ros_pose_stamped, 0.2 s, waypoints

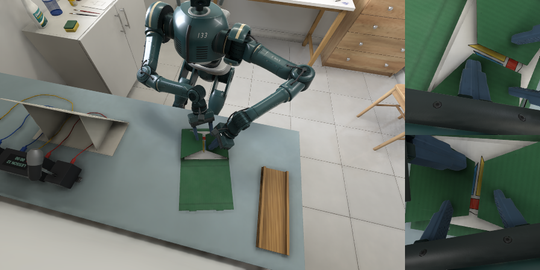R 440 229 37, 35 36 -86, 71 -70 0, 63. L 479 285 31, 34 -40 -85, -78 -62 -2, 0. Base. Camera 838 395 790, -46 -20 -87, -43 90 2
right_pose: {position: {x: 0.4400, y: 0.2286, z: 0.0369}, orientation: {x: -0.891, y: -0.373, z: -0.240, w: 0.101}}
right_gripper: {position: 0.0632}
left_pose: {position: {x: 0.4787, y: 0.2846, z: 0.0312}, orientation: {x: 0.864, y: -0.422, z: 0.251, w: 0.111}}
left_gripper: {position: 0.0000}
base: {forward: 0.0000, left: 0.0000, turn_left: 0.000}

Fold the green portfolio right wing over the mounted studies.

right_pose: {position: {x: 0.4437, y: 0.2284, z: 0.0270}, orientation: {x: -0.892, y: -0.373, z: -0.236, w: 0.100}}
right_gripper: {position: 0.0703}
left_pose: {position: {x: 0.4776, y: 0.2885, z: 0.0094}, orientation: {x: 0.869, y: -0.422, z: 0.235, w: 0.108}}
left_gripper: {position: 0.0002}
